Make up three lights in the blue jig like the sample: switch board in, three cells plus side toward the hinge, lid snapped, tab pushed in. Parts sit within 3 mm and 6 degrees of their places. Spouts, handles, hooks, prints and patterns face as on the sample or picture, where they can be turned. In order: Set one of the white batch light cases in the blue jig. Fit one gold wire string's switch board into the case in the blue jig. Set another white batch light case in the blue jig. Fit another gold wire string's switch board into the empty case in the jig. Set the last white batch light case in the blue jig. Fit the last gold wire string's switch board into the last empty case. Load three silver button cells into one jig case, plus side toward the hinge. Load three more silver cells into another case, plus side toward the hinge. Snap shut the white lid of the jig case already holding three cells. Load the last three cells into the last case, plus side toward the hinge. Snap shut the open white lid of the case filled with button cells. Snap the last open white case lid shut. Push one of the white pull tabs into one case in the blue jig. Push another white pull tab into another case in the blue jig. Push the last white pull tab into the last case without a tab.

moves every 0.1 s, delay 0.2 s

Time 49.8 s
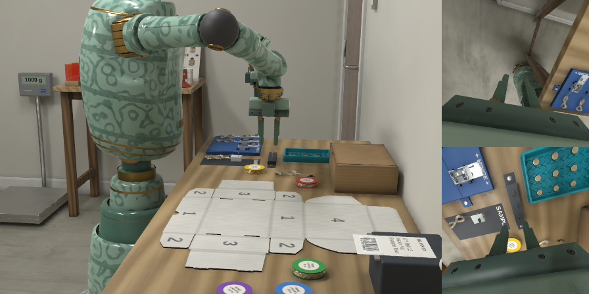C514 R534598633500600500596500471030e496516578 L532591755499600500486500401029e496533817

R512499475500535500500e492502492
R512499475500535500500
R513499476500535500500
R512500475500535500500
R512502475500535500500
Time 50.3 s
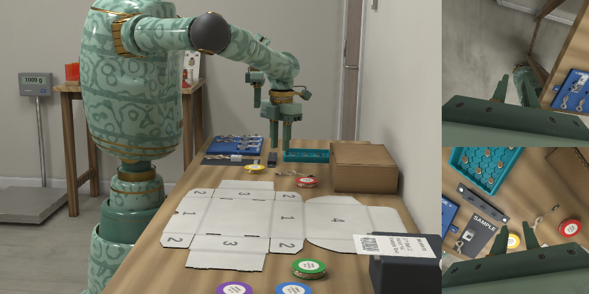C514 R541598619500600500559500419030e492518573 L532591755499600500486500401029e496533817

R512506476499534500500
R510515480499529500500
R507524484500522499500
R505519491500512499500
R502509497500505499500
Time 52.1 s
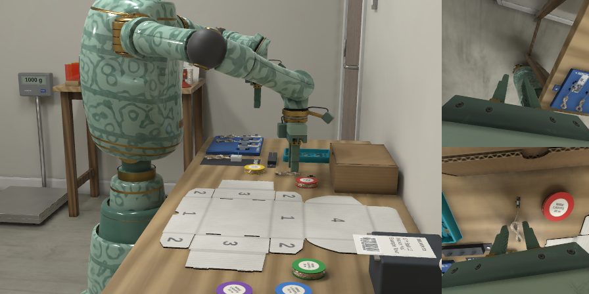C514 R547610607499600499502499400030e491527573 L532591755499600500486500401029e496533817

R499501500
R499500500500500500470
hold
hold
hold
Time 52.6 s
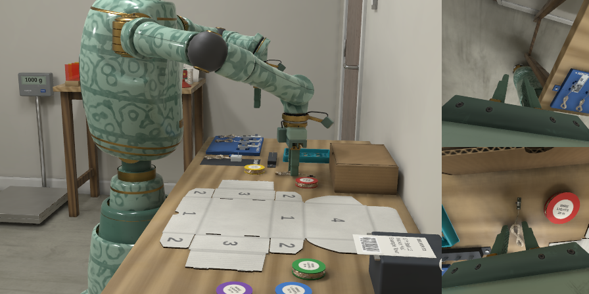C514 R547612607499600499501499400017e491528573 L532591755499600500486500401029e496533817

R500498500
R500493500
R498485502
R492473511
R486466521499500499500
R478474533499499499500
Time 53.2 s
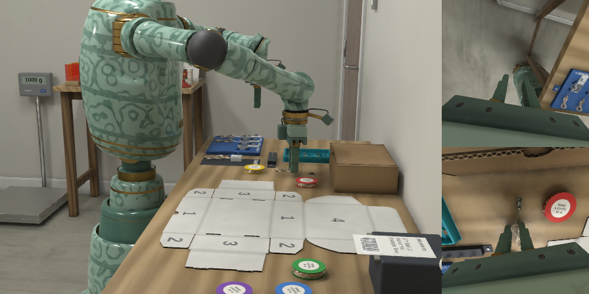C514 R546607608499600499501499400017e490525572 L532591755499600500486500401029e496533817

R472487542500498499500
R469496546500498499500e508496507
R468498547500498499500
R468499547500498498500
R468500547500498498500
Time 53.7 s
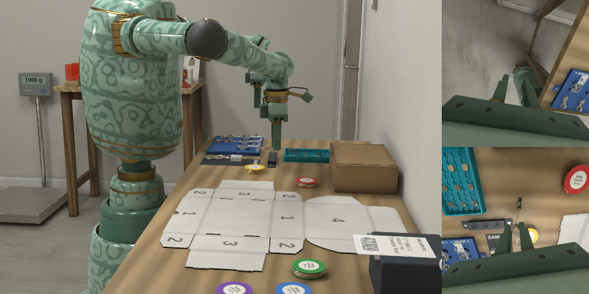C514 R534598628502600498504498400017e493520574 L532591755499600500486500401029e496533817

R469500547500498499500
R469500547500498499500
R469500548501498498500
R469501547501498498500
R471509544500498499500
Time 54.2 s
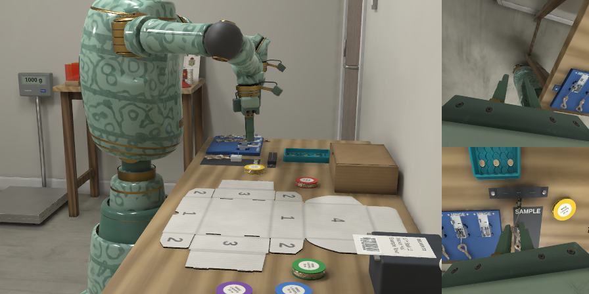C514 R517598653506600498507497400017e504524588 L532591755499600500486500401029e496533817

R474517539500498499500
R482517527
R490511513
R496505504
hold
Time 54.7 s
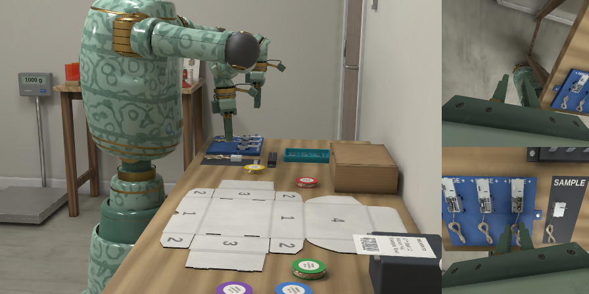C514 R505604672508600498510497401017e512531605 L532591755499600500486500401029e496533817

hold
hold
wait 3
R500501500500499500500
R501503500500498500500
R501503500500498500500
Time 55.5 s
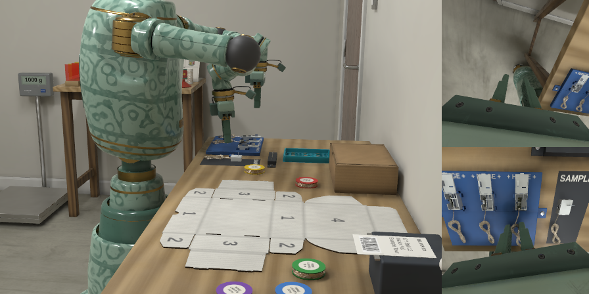C514 R504605673508600498510498401017e512532605 L532591755499600500486500401029e496533817

R500502500
R500502500
R500502500
hold
R499501501500500501500
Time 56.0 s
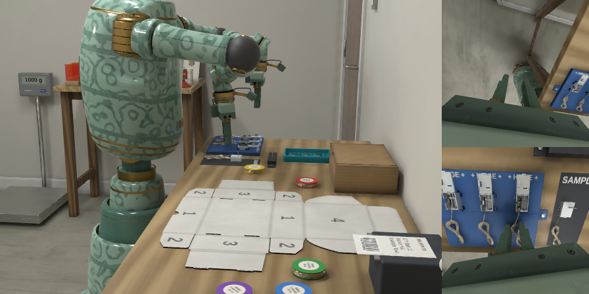C514 R505607673508600499512498401017e512532605 L532591755499600500486500401029e496533817

R499501501500498502500
R499502500500497502500
R500502500
R500503500501499501500
R500503501501499501500
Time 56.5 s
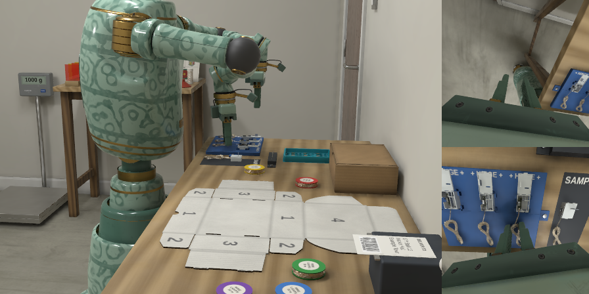C514 R504608673506600499515498401017e512533605 L532591755499600500486500401029e496533817

R500505501
R500506501500500501500
R499507501500500502500
R499506501
R500506501501500501500
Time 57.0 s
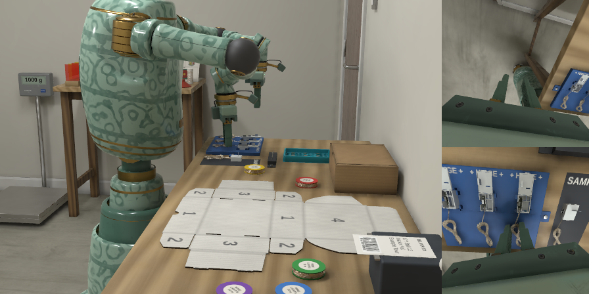C514 R505609673504600499516498401017e512534605 L531591755499600500486500401029e496533817

hold
hold
hold
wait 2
R500503500 L500492496498500500500
R500502500 L499485488495500500500
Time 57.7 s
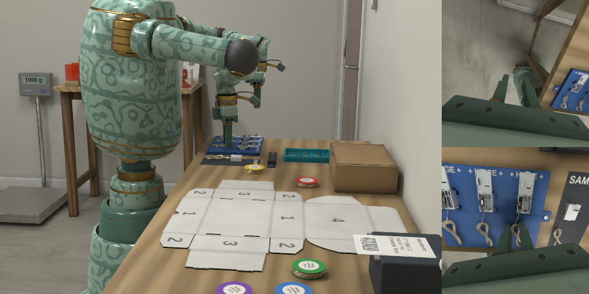C514 R504609673502600499516499401017e512534605 L531591755499600500486500401029e496533817

R500501500 L497481472491500501500
R500500500500500500512 L495482457486500502500
L495489448483500503500
L494496445481500503500
L494499443481500503500
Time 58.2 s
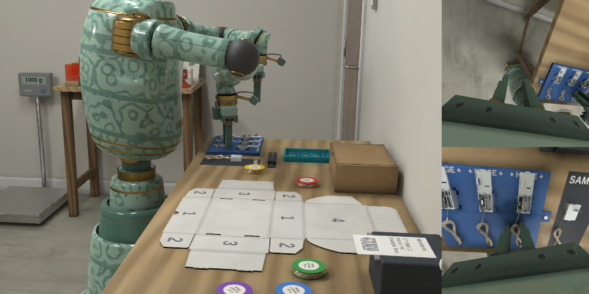C514 R505609673502600499516499401029e512534605 L530584741498599484487484402029e501534813

R499498500 L494499443481500502500
R500491499500499500500 L494500443480499502500
R504482498500497500500 L494500444480499503500
R515475493500491500500 L494499444481500503500
R528475486500484500488 L494499445481500502500
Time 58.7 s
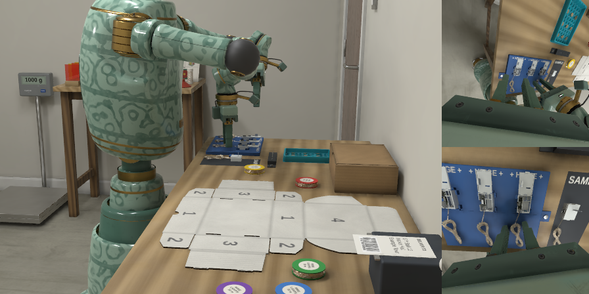C514 R505606673502600499517499401029e512531604 L528584711494588452488452413029e509545804

R540484480500478500500 L495500455484499501500
R547493477499474501500 L497500467488499501500
R550498476499472501500 L499500482
R551500476500471500500
R550500476500471500500 L499500499499500500500
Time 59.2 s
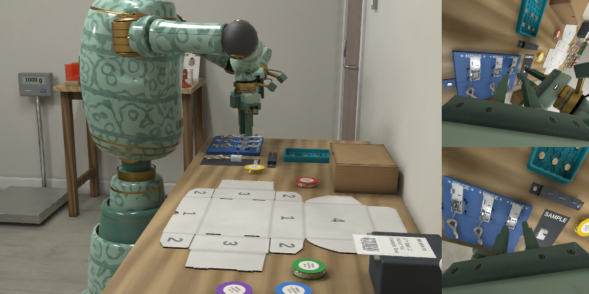C514 R524598664501600499550499413029e509520596 L526584688491572431490430429029e511556794

R550499476500471500500
R550500476500471500500
R550501476500471500500
R550505477500471500500
R547509478500473499500
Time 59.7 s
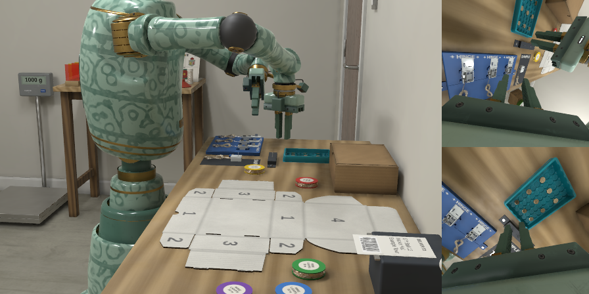C514 R551598651500600500587500450017e510518598 L526584688491571430490430430029e511556794

R535514483500479499500
R522516489499486500500
R510511495499493500500
R503504500
R500500501500499499500
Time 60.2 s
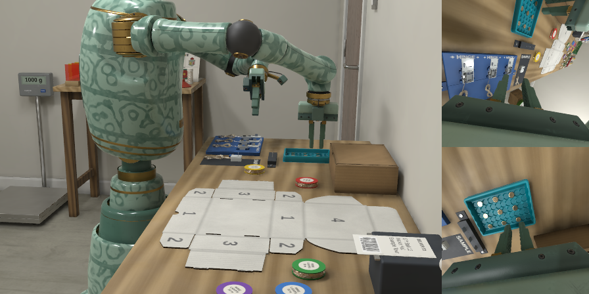C514 R570604641499600500599501485017e513524605 L526584687491571430490430430029e511556794

hold
R499500500
hold
hold
hold
R500501503
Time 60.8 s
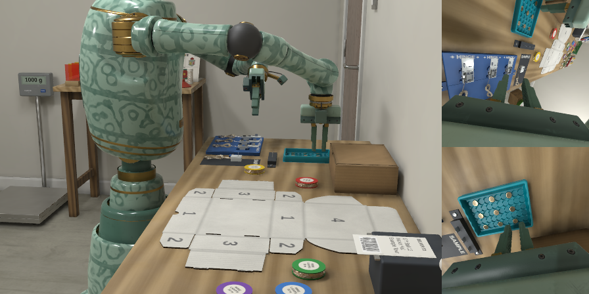C514 R570604641500600500599500487017e513524605 L526584688491571430490430430029e511556794

R501503505500501500500
R501508504
R500512502
R500513501
R500511500
R500507500
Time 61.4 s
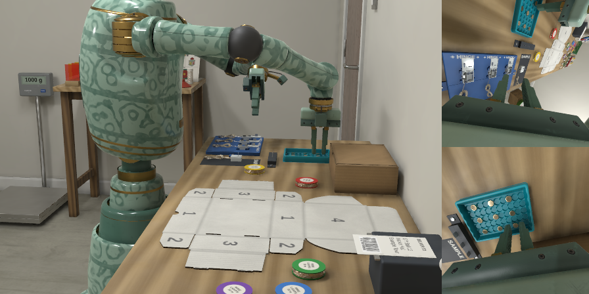C514 R570608643500600500599500486017e514527608 L526584688491571430490430430029e511556794

R499503500
hold
hold
hold
R500501500500500500492
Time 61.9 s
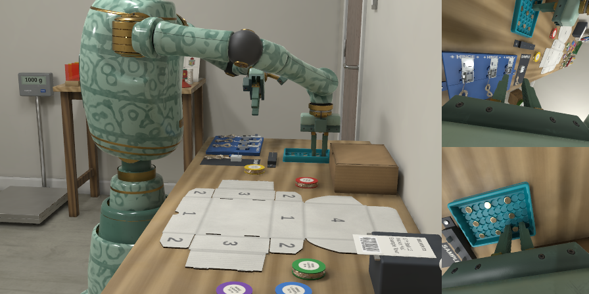C514 R570611643500600500599500486017e514528608 L526584688491571430490430430029e511556794

hold
R499501500
hold
R499500500
R499497500
R499495500
R499494500
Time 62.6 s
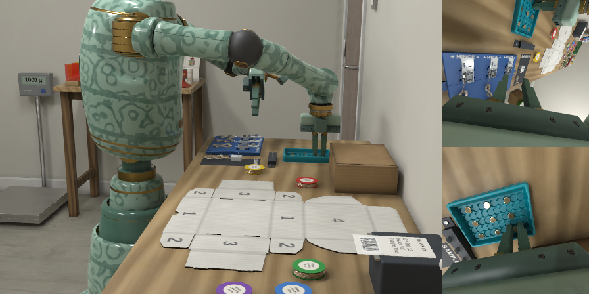C514 R570611643500600500599500486011e513528608 L526584688491571430490430430029e511556794

R500495503
R501497508
R502499514
R502500519
R502500516
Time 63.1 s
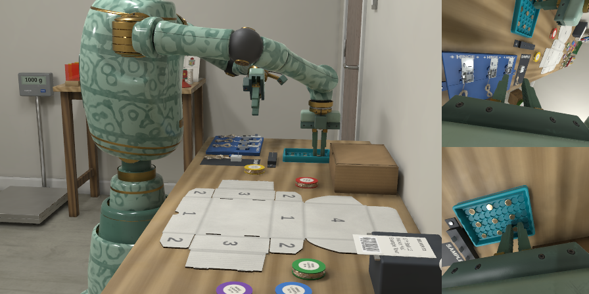C514 R571609646500600500599500486011e514527610 L526584688491571430490430430029e511556794

R500501508
R500501502
R499501500
R499501500
hold
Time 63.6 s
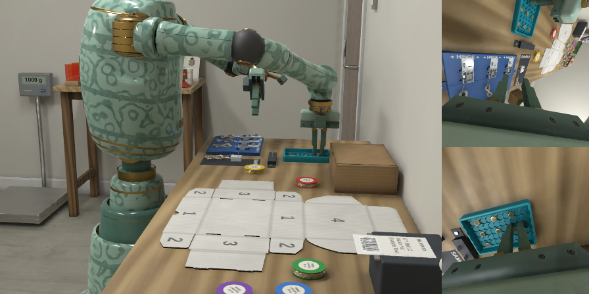C514 R571610650500600500599500486011e515528614 L526584687491571430490430430029e511556794

R500500500500500500506
hold
hold
hold
R499500498
R499500496
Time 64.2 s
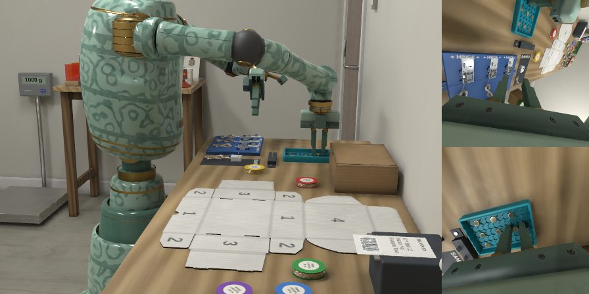C514 R571610650500600500599500486017e515528614 L526584688491571430490430430029e511556794

R499501495
R499503497
R499504499
hold
R500501500500500500493
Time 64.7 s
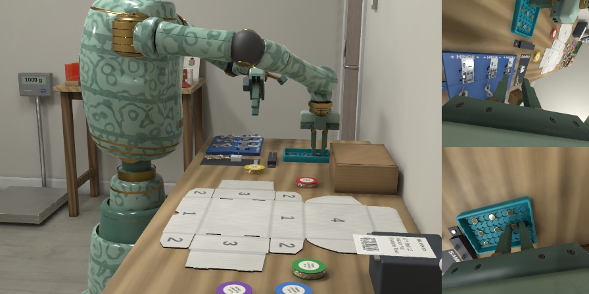C514 R571611649500600500599500486017e515529613 L526584688491571430490430430029e511556794

hold
hold
R499501500500500500497
hold
hold
R499499500
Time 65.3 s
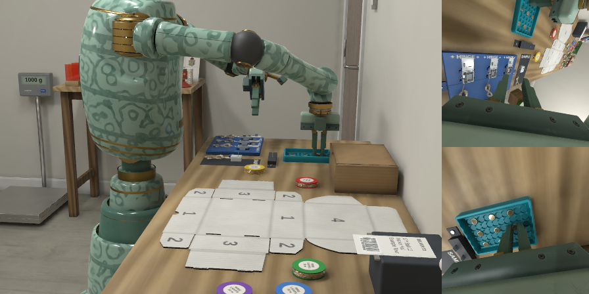C514 R571611649501600500599499486011e515529613 L526584688491571430490430430029e511556794

R499496500
R500494500
R500494501
R500496506
R501498511
R501499516
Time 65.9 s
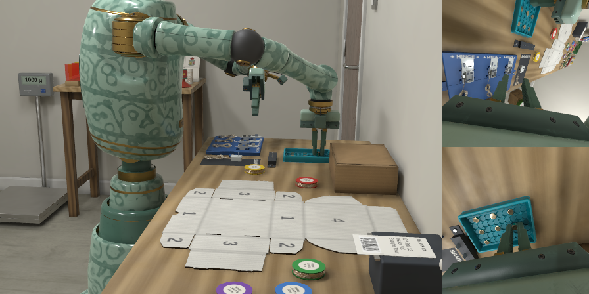C514 R571609650500600500599500486011e515528613 L526584687491571430490430430029e511556794

R501499519
R501500513
R500501505
R499502500
hold
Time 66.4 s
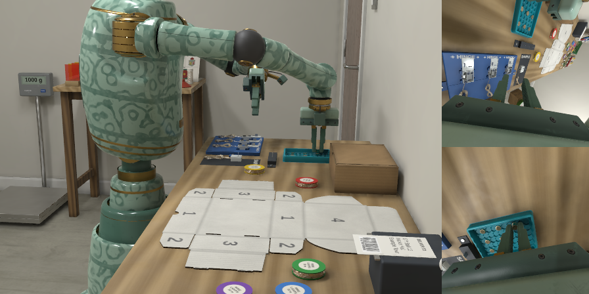C514 R572609656500600500599500486011e516529618 L526584688491571430490430430029e511556794

R500501500
R500500500500500500506
hold
hold
R499499498
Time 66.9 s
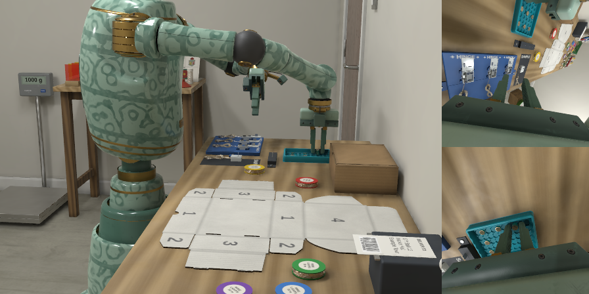C514 R572610656500600500599500486017e516529618 L526584688491571430490430430029e511556794

R499500496
R499502496
R499504498
R499503499
R500501500
R500500500500500500492
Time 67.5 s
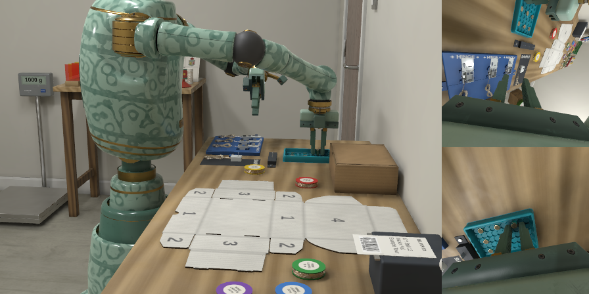C514 R572611655500600500599500486017e516530617 L526584688491571430490430430029e511556794

hold
hold
hold
R499499500
R499491500500500500497
R498481501501500499500
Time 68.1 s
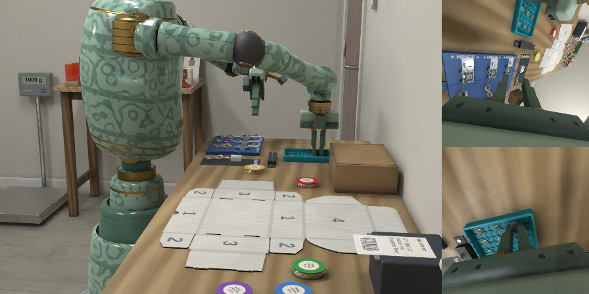C514 R572611655500600500599500486011e516530617 L526584688491571430490430430029e511556794

R490473505504500499497
R481473509509500499500
R472479515514500499500
R464486519518500498500
R460490522519500498500
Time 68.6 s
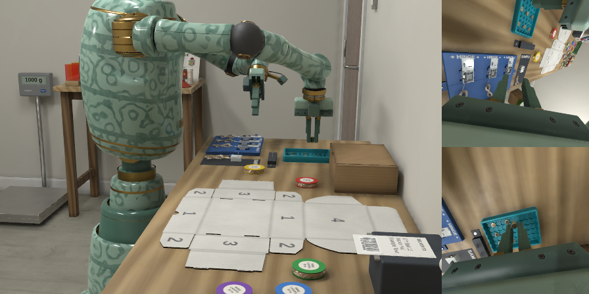C514 R565600659502599512599499486011e513523606 L526584688491571430490429430029e511556794

R458491523520500498500
R459491523520500498500
R459491522521500498500
R459490523521500497500
R459491523520500497500
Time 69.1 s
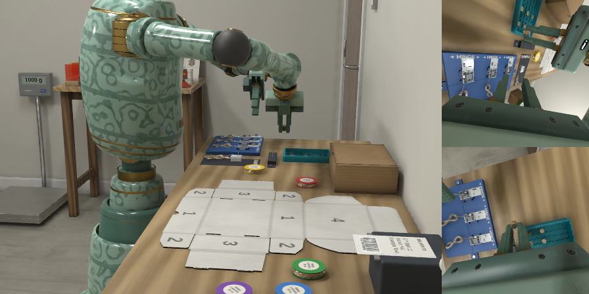C514 R544595670507589545599500486011e503529586 L526584688491571430490429430029e511556794

R462492521518499498500e480518481
R468492517516499499500e483515486
R480495511511500499500
R490498505
R496500502
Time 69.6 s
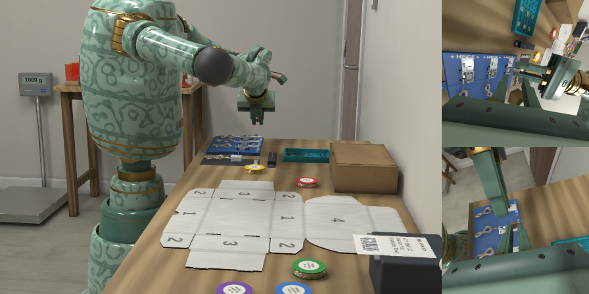C514 R526591680510572569599499486011e493538577 L526584688491571430490430430029e511556794

hold
hold
R500499500501500500500
hold
hold
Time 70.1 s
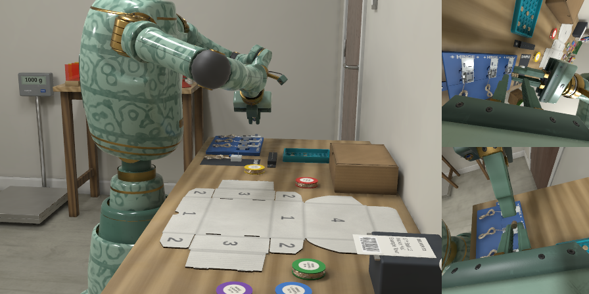C514 R525591680510571570599500486011e493538577 L526584688491571430490430430029e511556794

hold
L499501500
L499503499501499499500
L499505497
L499506495
L499507493
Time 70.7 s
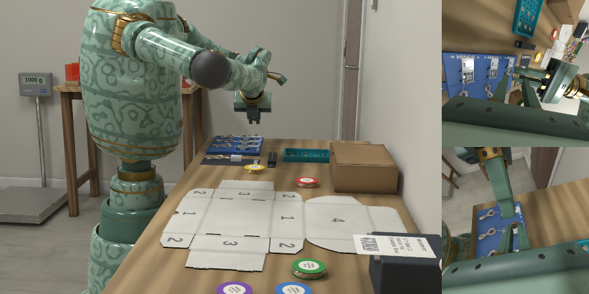C514 R526591680510570570599500486011e493539577 L526585687492572431490430429029e511557793

L499508492
L499506493
L499504496
L499502498
hold
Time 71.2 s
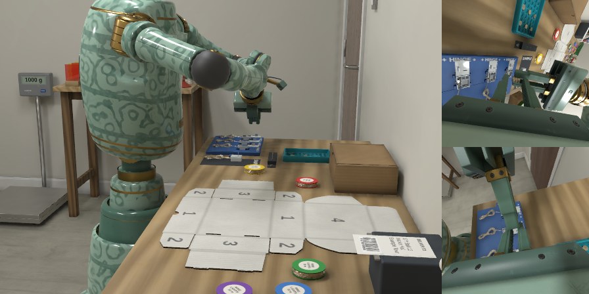C514 R526591680510570570599500486011e493539577 L525589684492572431490430429029e512559790

hold
L499500500500500500485
hold
hold
hold
hold
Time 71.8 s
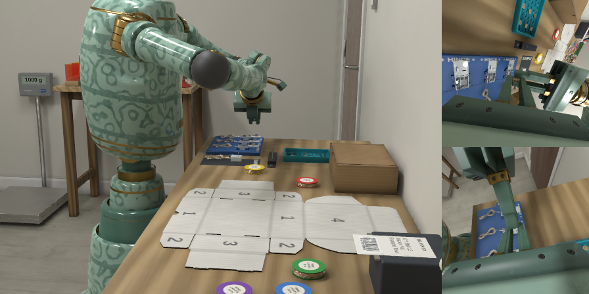C514 R525591680510571570599500486011e493539577 L525589683492571430490430429016e512559790

hold
R499499500500500500508
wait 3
R499501499 L500499501
R499504495 L501498502
R501507489498500500500 L500497504500498501494
